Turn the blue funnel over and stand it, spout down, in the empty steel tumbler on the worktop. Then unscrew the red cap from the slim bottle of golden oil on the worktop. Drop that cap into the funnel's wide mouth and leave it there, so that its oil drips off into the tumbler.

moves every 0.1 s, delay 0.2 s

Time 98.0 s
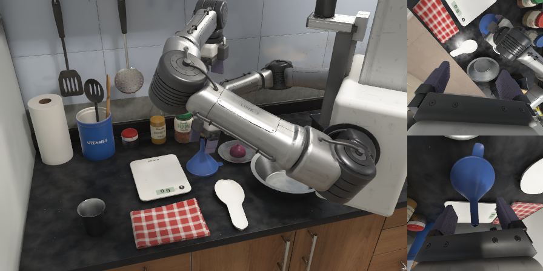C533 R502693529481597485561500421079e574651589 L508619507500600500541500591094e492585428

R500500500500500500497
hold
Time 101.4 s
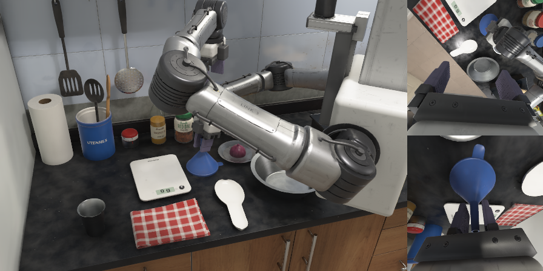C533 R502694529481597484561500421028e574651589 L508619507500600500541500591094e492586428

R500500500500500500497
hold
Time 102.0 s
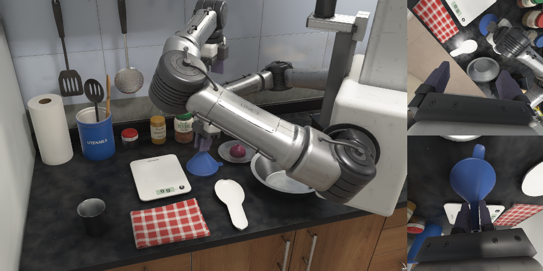C533 R502694529481597484561500421019e574651589 L508619507500600500541500591094e492586428

hold
R500499500 L500500500500500500497
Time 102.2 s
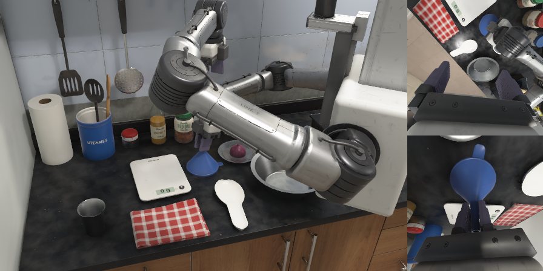C533 R502694529481597484561500421018e574651589 L508619507500600500541500591094e492586428

R500494500 L498501500502501499500
R500487500 L496503501505503497500
R500477500501499501500e497485503 L493506502509505494500
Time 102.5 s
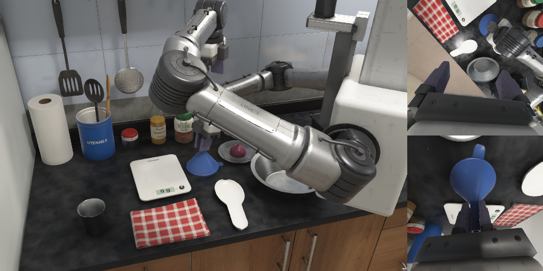C533 R502693529481597485561500421018e574651589 L508619507500600501541499591094e492586428

R499470500501498502500 L491508503512507492497
R499470500502495506500 L488509503514508491500
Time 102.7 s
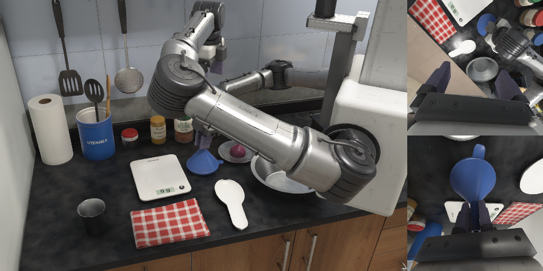C533 R502691529481597485561500421018e573650589 L507620507503600505544495590091e491587427

R500476499503491509500 L488509503515509490497
R501481499504488511500 L489509502515509490500
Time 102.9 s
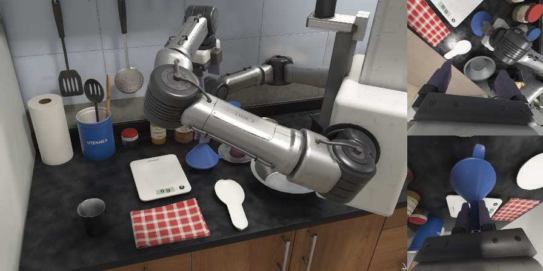C533 R502683529477596485564503423018e573645590 L504622508511598516549481585088e487594422

R500484499504487512500 L489509503515509490497
R500486499504486513500 L488509503515509490500
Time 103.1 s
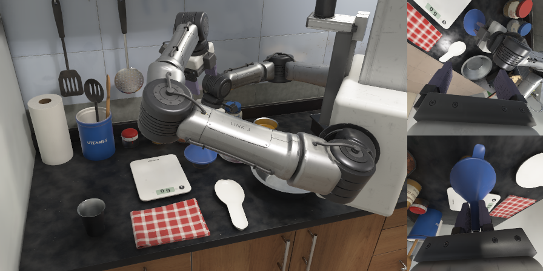C533 R502679529473595486568509427018e574644591 L503623509517596524551471581085e486597420

R500486498505486513500 L488509503515509490497
R500486498505486513500 L488508502515509490500
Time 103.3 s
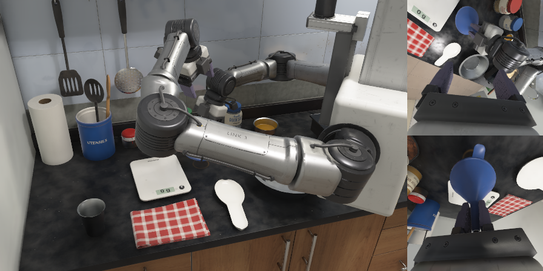C533 R502676529466593485574517434018e575643592 L500625509525591533554459573082e484603416

R500485498504486513500 L488508502515509490497
R500485499504486513500 L488508502515509490500
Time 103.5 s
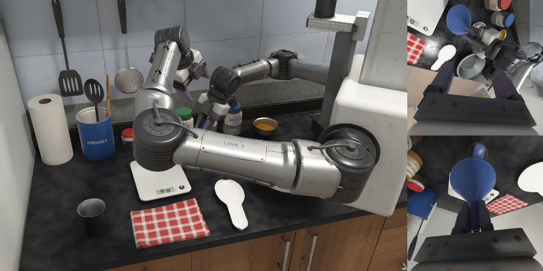C533 R502673528459590485578526443018e577642594 L498627509534585540555447565079e483610413

R501485499505486513500 L488509502515509490497e499530492
R501485498505486513500 L488510502515509490500e500529495
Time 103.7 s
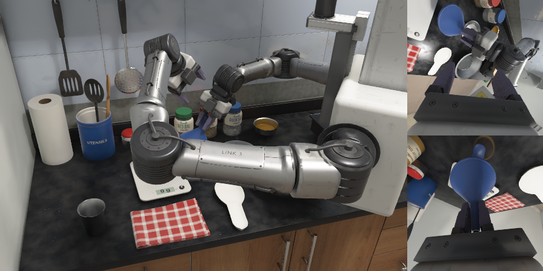C533 R502670528452586482580535452018e579642595 L495628510542578547555437554076e482617411

R500485498504487514500 L488511501515509490497
R500486498504486514500 L488513501515508489500
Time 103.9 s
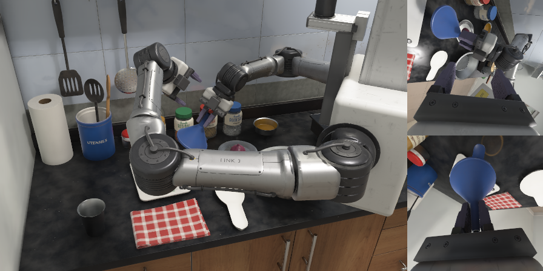C533 R502667528446582480581544462018e581641596 L493630510551569552554428543073e481623410

R501486498505486513500 L488513501515508489497
R501485498505486513497 L488513501515508489500
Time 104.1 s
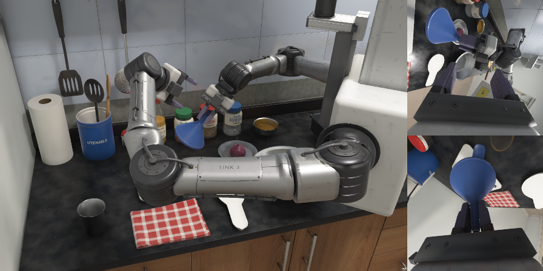C533 R502664527440576477579553470018e584640598 L490633510558559556551420531070e482630409

R501484498504486513500 L488513501515509489497
R501485498504486513500 L488513501515509489500
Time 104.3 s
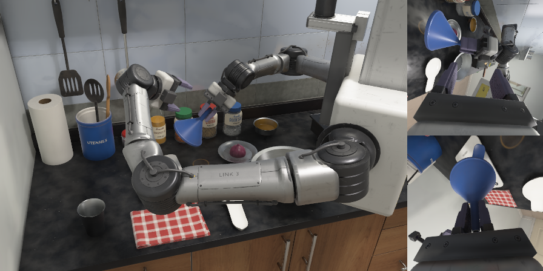C533 R503661527436571473576562481018e586640599 L488635510566548558546413519067e482637410

R502485497504487513500 L488513501514508489497
R502485498505487513500 L487513500514508489500
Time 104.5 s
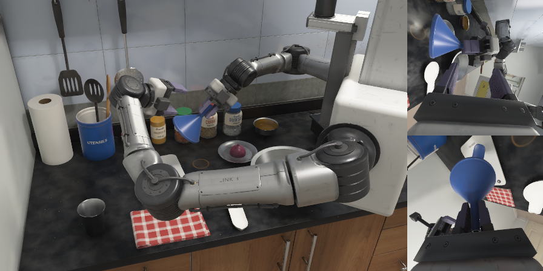C533 R503657526431565466570571492018e590639601 L484639510575533558538408503064e484646413

R502485497505486513500 L487513499515508489497
R501485498504486513500 L487512500515508490500
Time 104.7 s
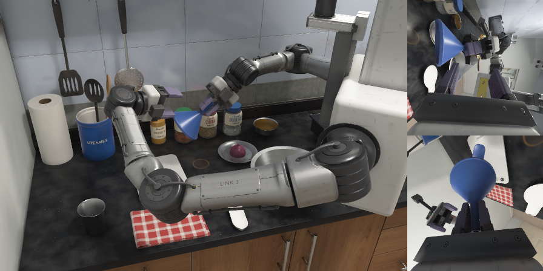C533 R503654525429559462564577501017e592639602 L482641510580521556531405492061e486651416

R501487498504488512500 L488511500513508491497
R501490499503491509500 L491508500510506493500
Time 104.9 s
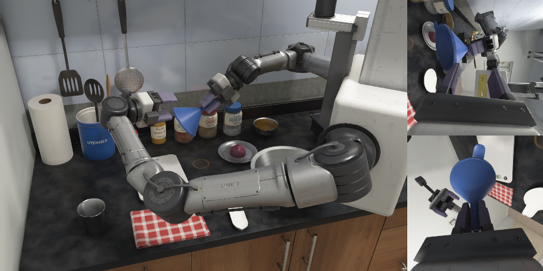C533 R504651525428555458558581508017e593638602 L480643510583512554525405482058e487653418

R501493498502494506500 L495505499506504495497
L498503499
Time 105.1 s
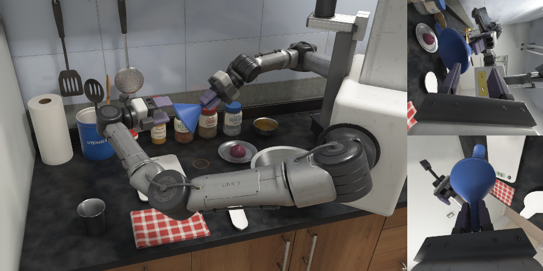C533 R504648525427549452549586515017e596637603 L477646510587500549517406471055e489656425

R500499499500499501500 L499501500501500499497
R500500500
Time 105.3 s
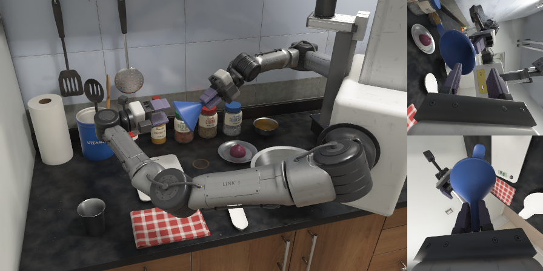C533 R504648524427548451546587517017e596637603 L476646510588498548515406468052e490657426

L500500500500500500497
hold
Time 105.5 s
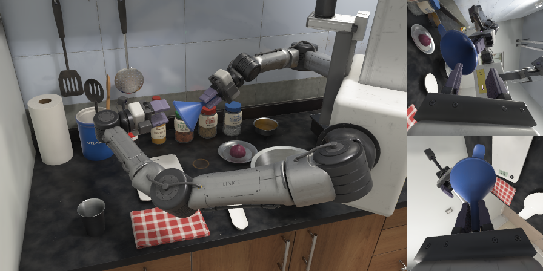C533 R504647524427548451546587517017e596637603 L476647510587497548514406468049e490657427

L500500500500500500497
L502500501
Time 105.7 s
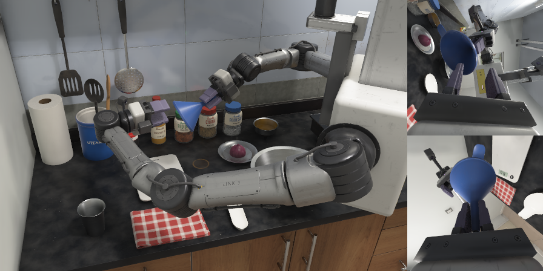C533 R504648524427548451546587517017e596637603 L476647510588497548514406468046e490657427

L505499503500500500497e499498497
L510499505e499500496
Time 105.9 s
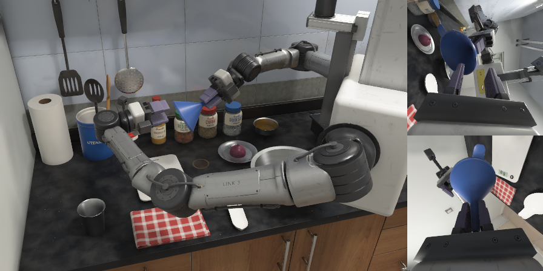C533 R504648524427548451546587517017e596637603 L476647510588497548514406468043e490657427

Re500495501 L516499507499499501497
L520500509
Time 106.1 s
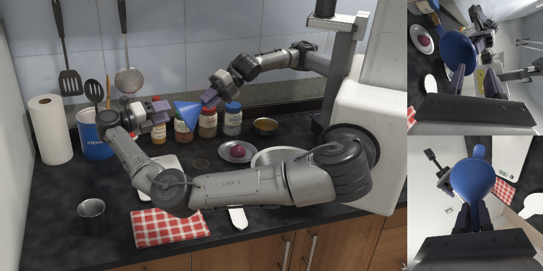C533 R504648524427548451546587517017e596637603 L478646511588497548515406468040e490657426

L522499510499499500497
L519499509e506512502
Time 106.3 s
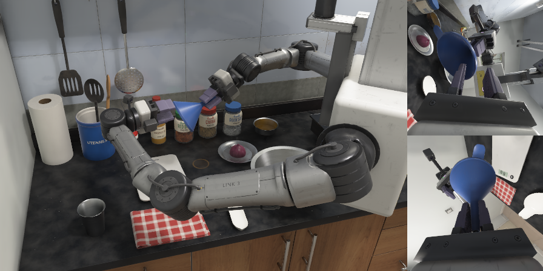C533 R504648524427548451546587517017e596636603 L481646512587498549515406469037e490658425

L513499506e507512504
L507500504
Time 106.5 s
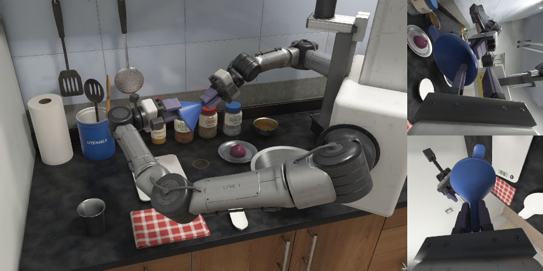C533 R504648524427548451546587517017e596635603 L486646514587498549515406469034e490659425

hold
hold
